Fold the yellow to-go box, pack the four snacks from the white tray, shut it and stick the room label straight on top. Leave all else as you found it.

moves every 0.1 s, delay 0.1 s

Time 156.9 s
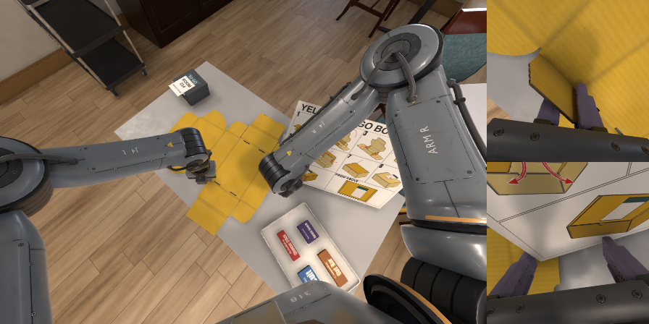C568 R539672304518591537588502453094e565557315 L463674301496600500600504506022e421557267 E480569

hold
hold
hold
L481502498
hold
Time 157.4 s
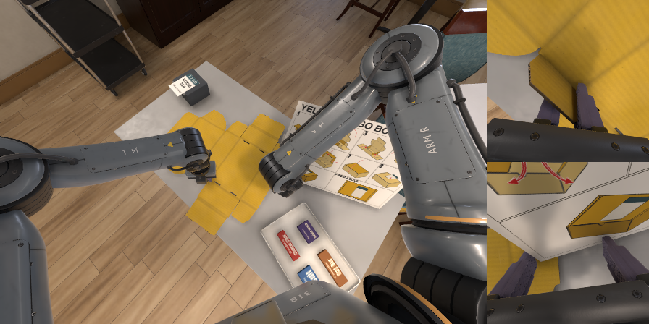C568 R539672304518591537588502453094e565557315 L463674301495600500600504506022e421557267 E480569

hold
L481502499
hold
hold
hold
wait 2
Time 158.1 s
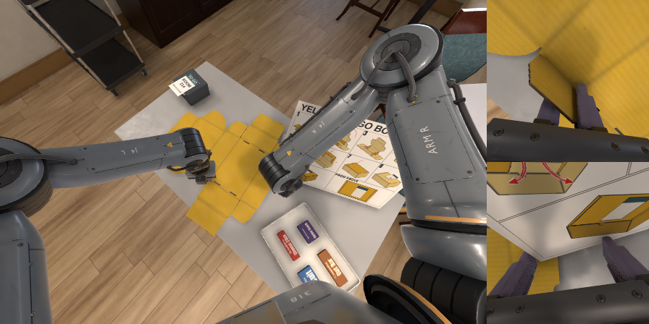C568 R539672304518591537588502453094e565557315 L463674301496600500600504506022e421557267 E480569

hold
hold
hold
hold
hold
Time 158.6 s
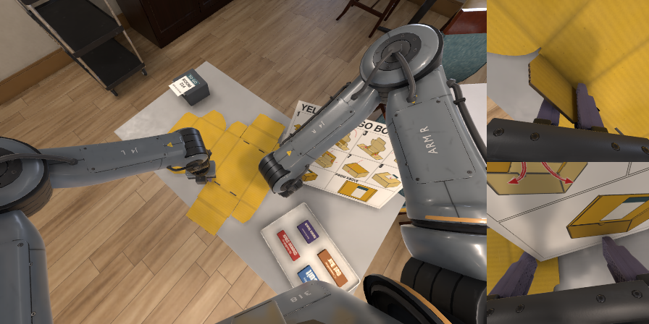C568 R539672304518591537588502453094e565557315 L463674301496600500600504506022e421557267 E480569

hold
L481502499
hold
hold
hold
hold
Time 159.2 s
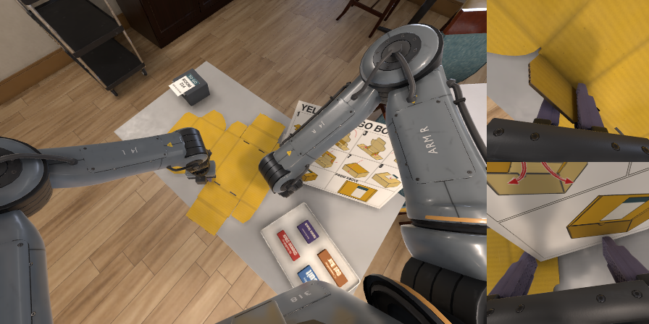C568 R539672304518591537588502453094e565557315 L463674301496600500600504506022e421557267 E480569

hold
hold
hold
hold
hold
hold
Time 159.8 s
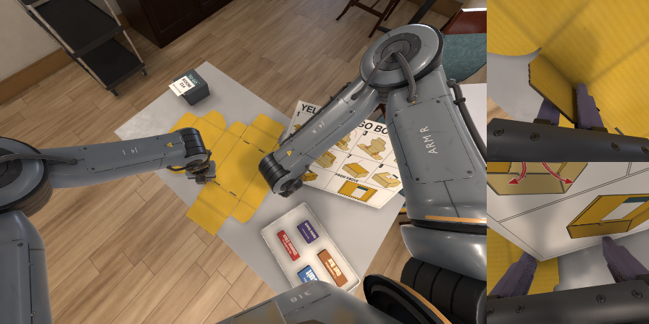C568 R539672304518591537588502453094e565557315 L463674301496600500600504506022e421557267 E480569

hold
L481502499
hold
hold
hold
hold
